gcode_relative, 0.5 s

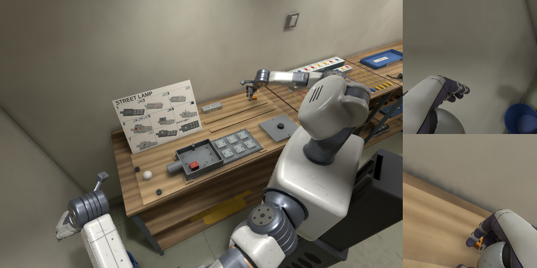R 499 -558 85, -1 1 -100, 70 -71 -1, 17, tips 15 24 125, 15 69 126, 6 43 74, -10 40 67, -21 39 59. L 543 512 202, 0 0 -100, -83 -55 0, 96, tips 15 12 123, 21 -106 124, 4 -106 125, -13 -107 122, -28 -104 102. Base. Camera 97 454 854, 43 -54 -72, -80 -60 -4

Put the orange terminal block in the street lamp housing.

T1 G91 G1 X3.1 Y-77.8 Z-10.1 A-0.6 B0.1 C-1.8 S16.6
